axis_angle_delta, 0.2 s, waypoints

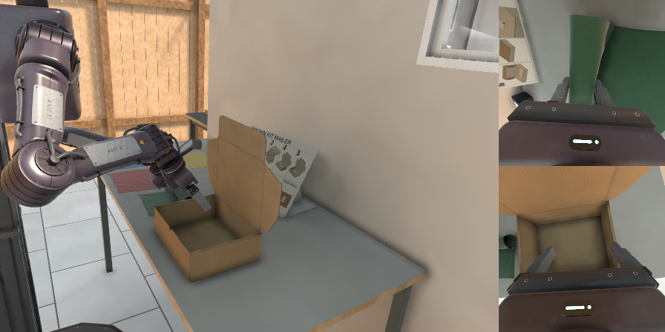R 415 -227 1005, 56 0 -83, 0 -100 0, 110. L 485 178 846, 60 0 -80, -80 0 -60, 47. Base. Camera 73 -1120 1461, 46 82 -34, 88 -47 6

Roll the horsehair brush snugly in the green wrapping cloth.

right position: 0.0 0.0 0.0
left position: -0.4 0.0 -0.1; rotation: 0.01 -1.00 0.00 6.1; gripper: 4.2
base: 0.0 0.0 0.0
